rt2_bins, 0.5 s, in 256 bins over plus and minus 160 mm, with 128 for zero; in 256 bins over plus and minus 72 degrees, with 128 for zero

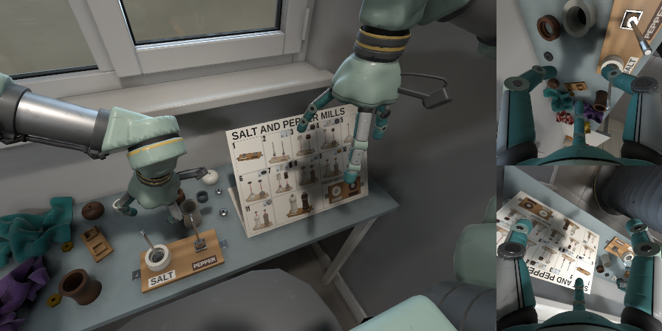R 337 -303 333, 0 0 -100, 0 100 0, 142, tips 0 -82 147, 71 41 147, -71 41 147. L 459 57 162, 30 22 -93, -76 -53 -37, 77, tips 0 46 147, 40 -23 147, -40 -23 147. Base. Head -21 44. Camera 102 -31 585, 67 -26 -70, -36 -93 0

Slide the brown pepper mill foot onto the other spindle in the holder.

0 128 128 128 128 128 128 0 128 128 128 128 128 128 128 128 128 201 102 90 128 127 144 118 128 128 128 128 128 128 128 128 128 128 128 128 128 128
